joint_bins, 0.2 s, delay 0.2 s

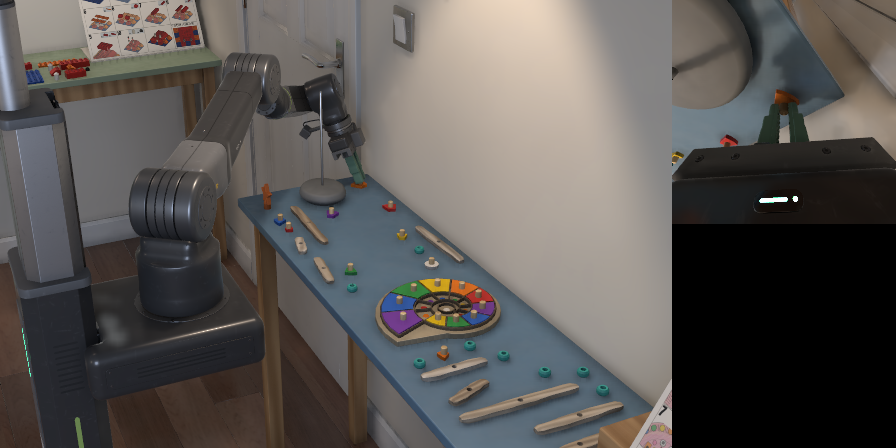R joints -53 85 23 -22 73 95, 636 521 26, 29 -21 -93, 59 81 0, 11. Torso joints 481. Base. Camera -278 -1510 981, 35 83 -44, 92 -39 -2

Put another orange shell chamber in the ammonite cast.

128 118 135 129 128 124 0 128 128 128 128
